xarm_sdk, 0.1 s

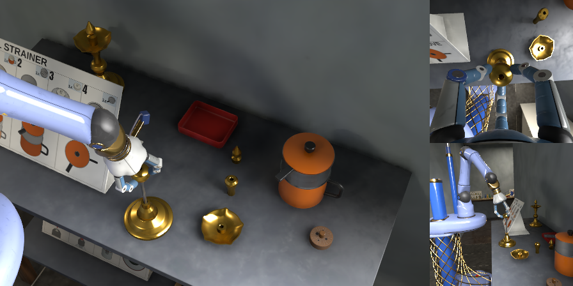R 378 -280 212, 32 -3 -95, -53 -84 -15, 38, tips 0 -27 146, 22 13 146, -24 14 146. Base. Camera -218 -765 1296, 54 27 -79, 44 -90 -1
arm.set_servo_cartesian([377.7, -280.0, 212.3, -171.0, -16.7, -34.8])
arm.set_gripper_position(227)
arm.move_thumb(0.0, -27.1, 145.9)
arm.move_index(22.5, 12.8, 145.9)
arm.move_middle(-24.2, 14.2, 146.1)
base.move(0.0, 0.0, 0.0)

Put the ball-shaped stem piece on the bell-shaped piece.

arm.set_servo_cartesian([376.9, -279.6, 188.4, -170.6, -17.5, -35.0])
arm.set_gripper_position(141)
arm.move_thumb(0.0, -11.4, 139.2)
arm.move_index(2.6, 2.2, 136.0)
arm.move_middle(-4.2, -0.8, 136.1)
base.move(0.1, 0.0, 0.0)
